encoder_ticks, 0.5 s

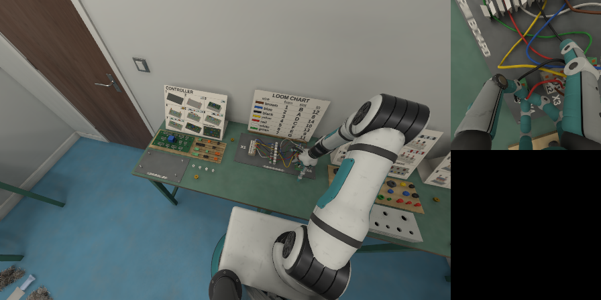R joints 15 50 105 22 22 37, 579 -106 896, 12 11 -99, 31 -95 -7, 2, tips 0 -8 132, 89 -29 145, 6 7 132, -6 8 133, -100 -32 140. Torso joints 826. Base. Camera 12 204 1760, 53 14 -83, 25 -97 0
2223,2611,3240,2296,2296,2465,2,0,-8,132,89,-29,145,6,7,132,-6,8,133,-100,-32,140,826,0,0,2048

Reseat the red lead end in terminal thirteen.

2224,2604,3245,2299,2297,2462,0,0,6,119,89,-29,145,-3,-4,121,3,-4,120,-100,-33,140,827,0,0,2048
